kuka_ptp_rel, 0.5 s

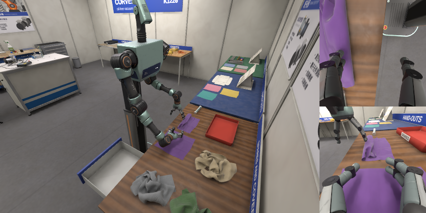R joints 10 -3 36 75 -75 -42, 364 15 850, 0 95 -31, 100 0 0, 60, tips 0 -39 146, 12 37 146, -12 37 146. L joints -29 -4 106 -3 -74 -1, 254 222 843, 5 0 -100, -100 0 -5, 126, tips 0 75 146, 12 -74 147, -12 -74 147. Torso joints 923. Base. Camera 744 -845 1716, -46 70 -55, 84 54 -2

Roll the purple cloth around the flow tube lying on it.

R: GRIP(60.2)
L: PTP_REL {A1 0.39, A2 0.09, A3 -1.43, A4 0.05, A5 1.04, A6 0.11}
